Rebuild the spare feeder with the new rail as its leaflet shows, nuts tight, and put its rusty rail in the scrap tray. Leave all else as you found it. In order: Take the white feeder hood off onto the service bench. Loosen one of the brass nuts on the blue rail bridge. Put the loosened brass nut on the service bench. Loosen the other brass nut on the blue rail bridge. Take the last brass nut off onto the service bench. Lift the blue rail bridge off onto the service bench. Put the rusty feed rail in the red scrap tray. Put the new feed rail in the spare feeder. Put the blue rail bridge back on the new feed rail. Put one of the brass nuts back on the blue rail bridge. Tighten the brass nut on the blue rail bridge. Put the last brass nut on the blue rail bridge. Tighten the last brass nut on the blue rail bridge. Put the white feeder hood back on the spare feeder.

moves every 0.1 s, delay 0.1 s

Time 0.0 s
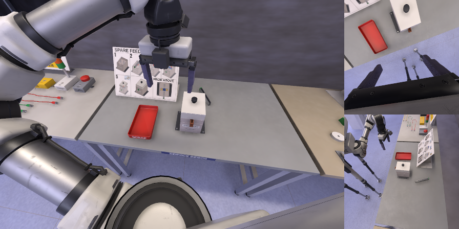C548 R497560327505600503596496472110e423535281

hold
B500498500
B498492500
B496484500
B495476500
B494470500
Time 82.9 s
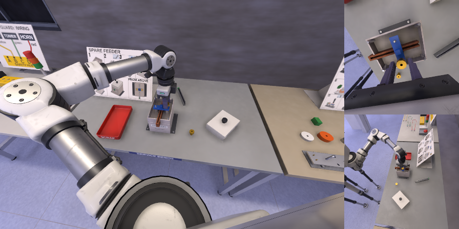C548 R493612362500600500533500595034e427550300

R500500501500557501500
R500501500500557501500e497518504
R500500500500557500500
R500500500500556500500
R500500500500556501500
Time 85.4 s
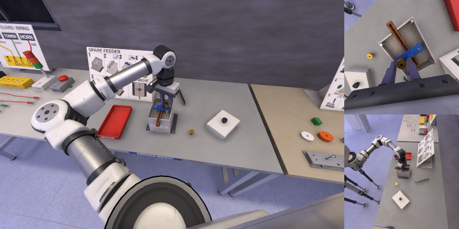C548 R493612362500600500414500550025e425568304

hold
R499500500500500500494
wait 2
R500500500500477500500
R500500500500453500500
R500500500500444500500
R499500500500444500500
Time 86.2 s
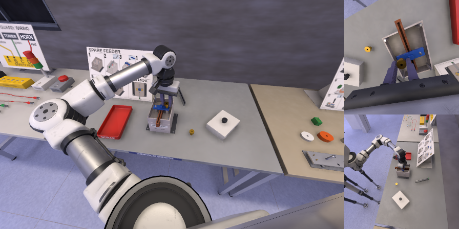C548 R493612362500600500402500520025e425567304

R500500500500443500500
R500500500500443500500
R500500500500443499500
R500500500500443499500
R500500500500443500500
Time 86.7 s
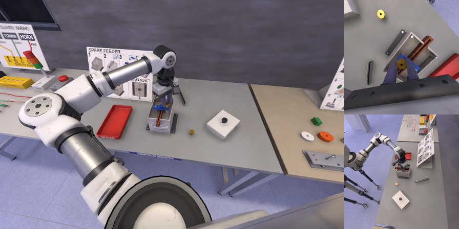C548 R493612362500600500434500425025e425561303

R500500500500443500500
R500500500500443499500
R500500500500443500500
R500500501500443500500
R500500501500443500500
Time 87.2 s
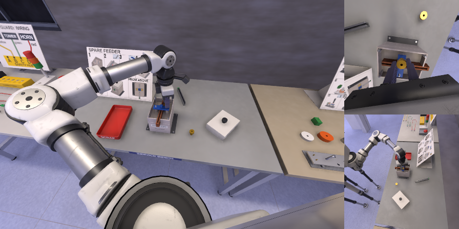C548 R492612362500600500532500405025e426554301

R500500501500443500500
R500500501500443500500e500497499
R500500501501443500500e499502500
R500500501501443499500
R500500501500443499500e499503500
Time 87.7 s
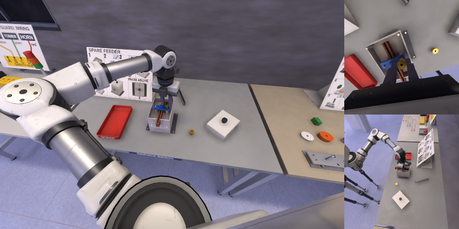C548 R492612362499600500598501480025e427549300

R500500501500443500500e499504501
R500500501500443500500
R500500501500443500500e500500500
R500500501500443500500e499502500
R500500501500443500500e500498499
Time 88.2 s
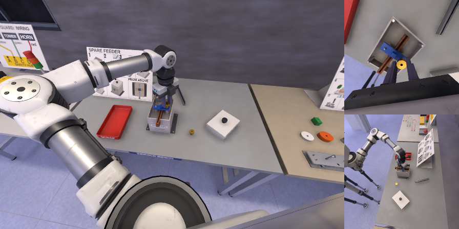C548 R492612362500600500566501575025e427549300

R500500501501443500500e499502500
R500500501501447500510
R500500501500466500500
R500500500500487500500
hold
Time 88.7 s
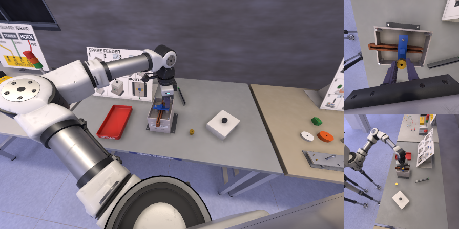C548 R493612362499600500481500598025e428548300

hold
hold
R500500500500504500500
R500500500500523500500
R500500500500544500500
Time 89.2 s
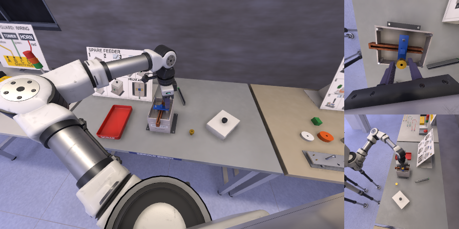C548 R492612362500600500485500599035e428547300

R500500500500555500500e496517504
R500500500500557500500
R500500500500557500500
R499500500501557500500
R500500500501557500500
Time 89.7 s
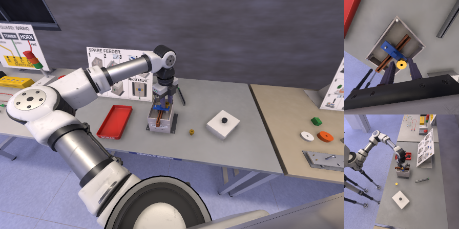C548 R493612362500600500575500566035e426555301

R500500500500557501500
R500500500500557501500e499515504
R500500501500557500500
R500501500500557500500
R500500500500556501500
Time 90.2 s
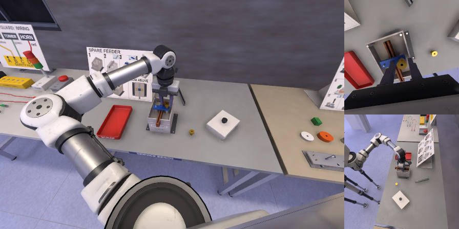C548 R492612362500600500594500467035e425562303

R500500500500556501500
R500500500500557500500
R500500500500557500500
R500500500500557500500e500501500
R500500500500557500500e500495499
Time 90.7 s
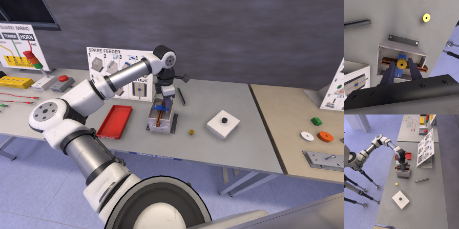C548 R493612362500600500519500402035e425567304

R499500500500557500500
R500500500500557500500
R500501500500557501500
R500500500500557501500e500494499
R500500500500556500500e500491498
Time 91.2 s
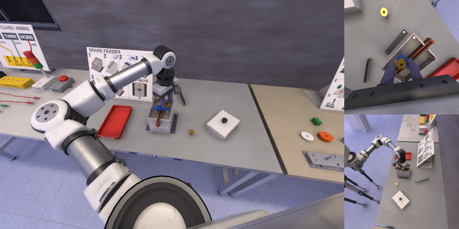C548 R493612362500600500425500434035e425568304

R500499500500556500500
R500500500500557500500
R500500500500557500500
R500500500500553501485
R500500500501534501500
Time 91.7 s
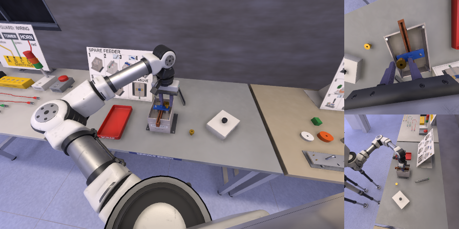C548 R492612362500600500405500531035e425568304

R500500500501513500500
hold
R500500500
R500500500499500500500
hold
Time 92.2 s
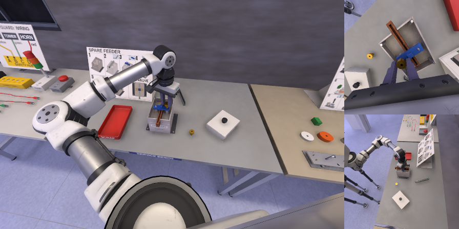C548 R493612362500600500414499550025e425569304

R500500501500500500500
R500500501500500500493
R500500501500500500504
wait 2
R500500501501477500500
R500500501500454500500
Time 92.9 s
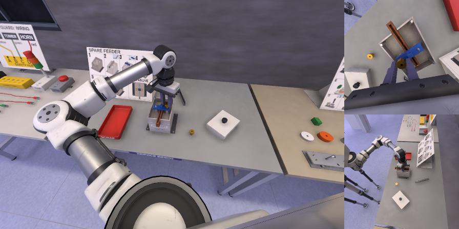C548 R493612362500600500412500548025e425569305

R500500501500444500500
R500500501500444500500
R500500501501443499500
R500500501501443500500
R500500501500443500500
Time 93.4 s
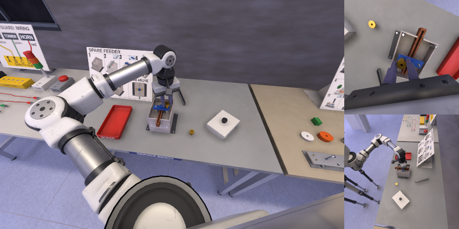C548 R493612362500600500413500451025e425565304

R500500501500444499500
R500500501500444499500
R500500501500444500500
R500500501501443500500
R500500500501443500500
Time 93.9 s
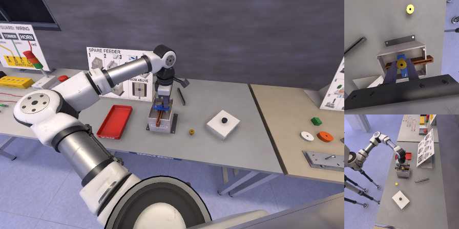C548 R493612362500600500497500400025e426559302

R500500500500444500500
R500500500500444500500e502489498
R500500500500444500500
R500500500500444500500
R500500500500444500500
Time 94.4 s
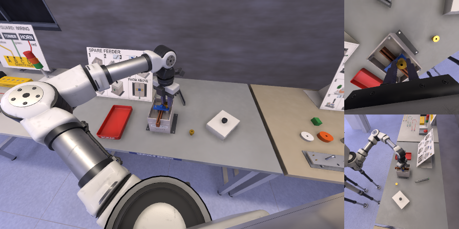C548 R493612362500600500585500447025e427552301

R500500500500444500500e500499499
R500500500500443500500
R500500500500443499500e500499499
R500500500500444500500e498505501
R500500500500444500500
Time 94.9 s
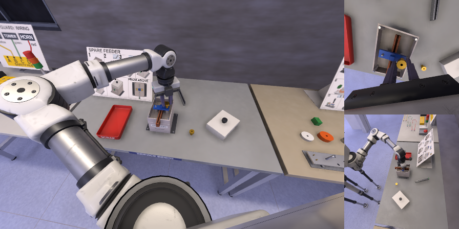C548 R492611362500600500589500546025e427548300

R500501501500444500500e501495499
R500500500500448500500e499503500
R500498500500467500500
R500497500500487500500
R500497500
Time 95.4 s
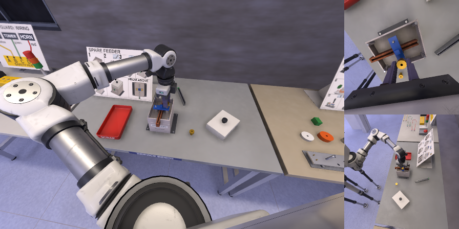C548 R492611362499600500528500596025e427549300

hold
hold
R501492501
R504484502500501500500
R514485508500504500500
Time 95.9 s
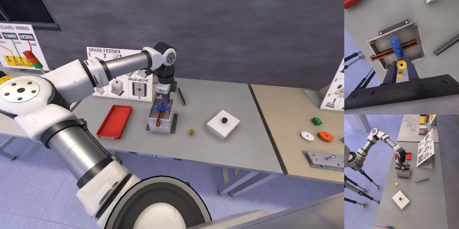C548 R493608362499600500528500596025e428548300

R524494515500507500500
R533504522500512500500
R538512526500516500500e528514535
R540518526501518500500
R540522525501519500500
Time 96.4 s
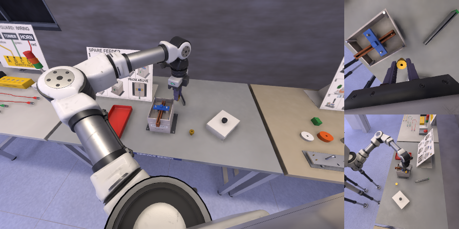C548 R508609372499600499546501589025e438550312

R538525525501519499500
R536528524501519499500
R534532523501519500500
R532535521501519500500
R527539518500517500500
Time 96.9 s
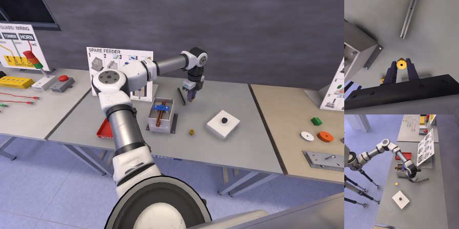C548 R527624384499600500574501567025e456560327

R521541514500514500500
R513536509501509500500
R505527504501504500500
R500515501
R499507500500500499515
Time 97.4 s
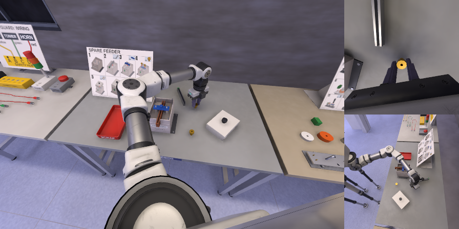C548 R535642390499600500585501553025e466570333

R500503500
hold
hold
hold
hold
R500487500
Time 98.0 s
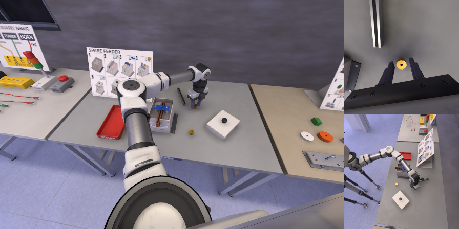C548 R535643390500600500585500553040e466572333

R499472499501501500500
R492461495504504500500
R485458490506508500500
R477459484509512500500
R472463480512515500483
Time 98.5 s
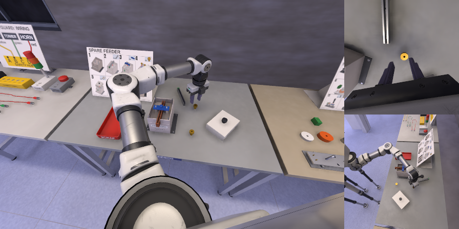C548 R532628388500600505588497548040e460563330

R467468477513516500500e453483467
R465472475513516501500
R463475475513516502500
R463477474513516503500
R461480474513515504500
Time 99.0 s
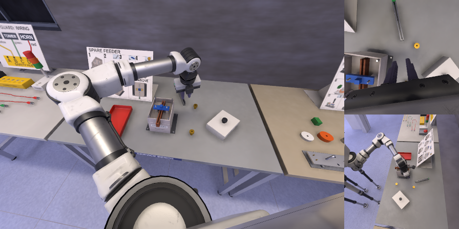C548 R515611376504596528598490519023e436553311

R460482474513515504500
R459485474513514505500
R459489475513513505500
R464496480509510504500
R471502486505506503500
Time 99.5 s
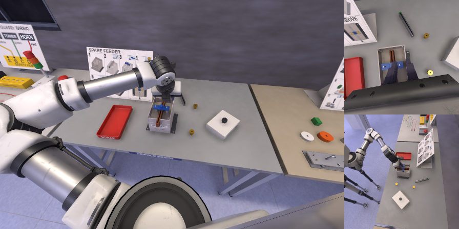C548 R494602362507587549600497491023e415553282

R482507495503502502500
R492509500501501501500
R498507502
hold
hold
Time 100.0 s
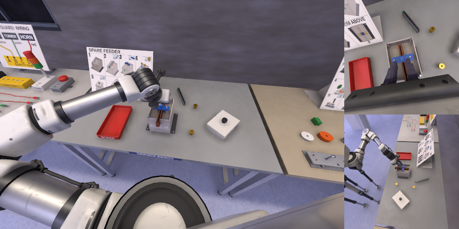C548 R485605359508584554599500484023e410558271

hold
R500511507500499500500
R501523513
R502525513
R502519510500500500484
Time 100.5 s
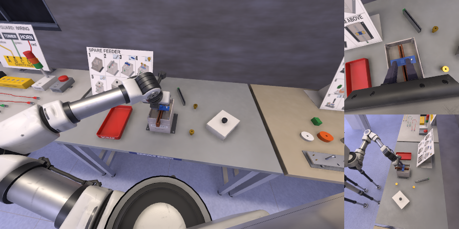C548 R485611362508584553599500485023e410560273

R501510506
hold
hold
R500500500
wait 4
R500490500
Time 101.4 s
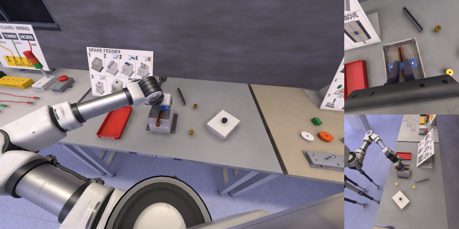C548 R486615364508584554599500485013e411562277

R501480500
R508475500
R518478500
R532486501500499500500
R545495502500498500500
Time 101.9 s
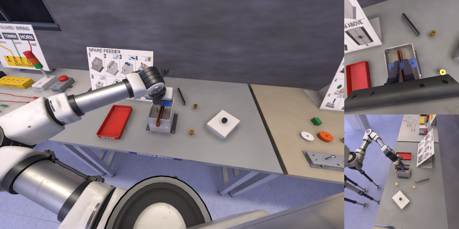C548 R489606364507584554599501485013e413557279

R551505502500498500500
R550515502500498499500
R545524502500498499500
R540531501500498500500
R534539501500498500500
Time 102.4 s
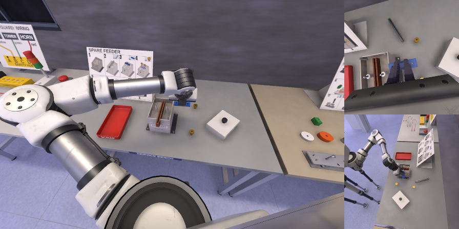C548 R514610365506584554599500489013e427553301

R527544501500498500500
R519548500500498500500
R512547500
R506540500500499499500
R502529500
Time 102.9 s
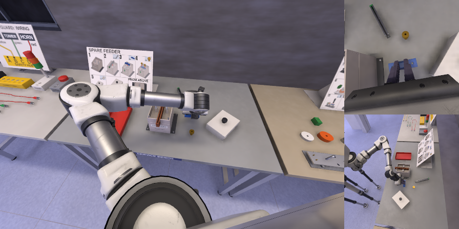C548 R527633366503584554600501493013e438564317

R500517500
R500507500500500500514
R500502500
hold
hold
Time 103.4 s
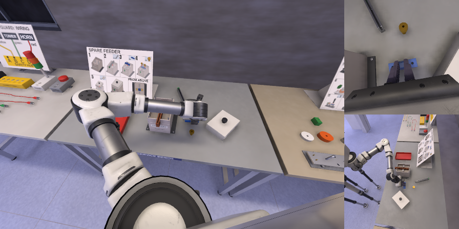C548 R527642366504584554600500493013e439570318

hold
hold
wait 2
R499486499
R497472498
R489461496500501500500
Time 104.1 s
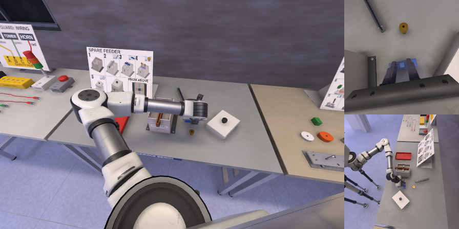C548 R527640366504584554600500493027e439569318

R479457493500502500500
R469459490500502500500
R462463488500502500500e469477456
R458468486500502501500
R456472486500503500500
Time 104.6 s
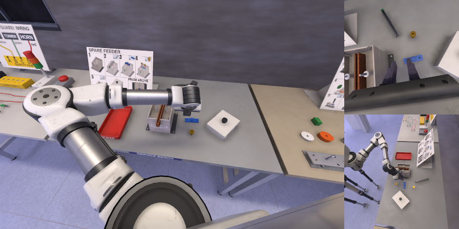C548 R515619362505584554600500491027e427556303

R454477486500503500500
R453481487500502500500
R457488489500502500500
R464495492
R476503496
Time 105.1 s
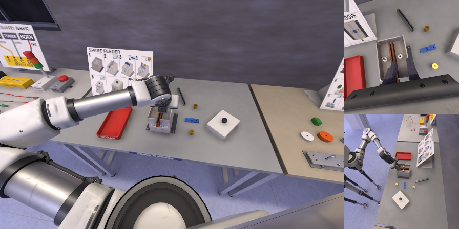C548 R491608355508584554599500486027e411555273

R488507500
R496506501
R499502501500500501500
hold
R500500500
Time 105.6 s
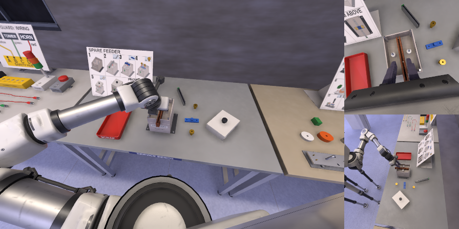C548 R484609354508584554599500485027e409558266

R500503500
R500515504
R501528508
R501529509
R501523507500500500480
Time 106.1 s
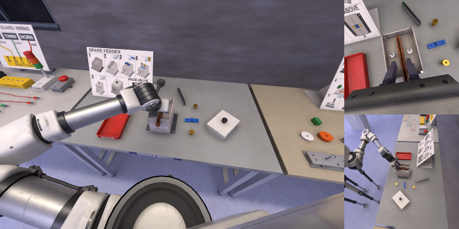C548 R484615355507584554599501485027e409560269

R500513503
R500505501
R500501500
hold
hold
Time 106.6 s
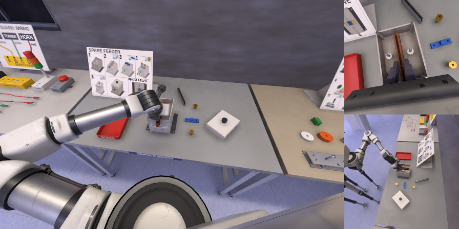C548 R485622357508584554599501485016e409564271

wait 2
R500492500
R500481500
R500466500
R499458500
R494460500
